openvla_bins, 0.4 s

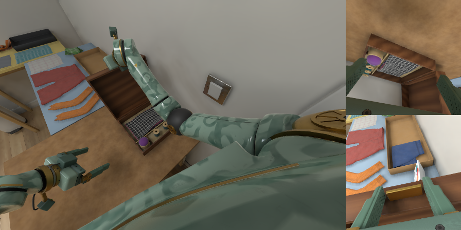R -271 -248 548, -57 -20 80, 73 -56 38, 59. L -300 167 445, 32 -3 95, -87 -41 28, 110. Base. Camera 620, 0 -57 -82

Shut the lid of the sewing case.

129 128 128 128 127 129 113 128 128 128 128 128 128 255 128 128 128
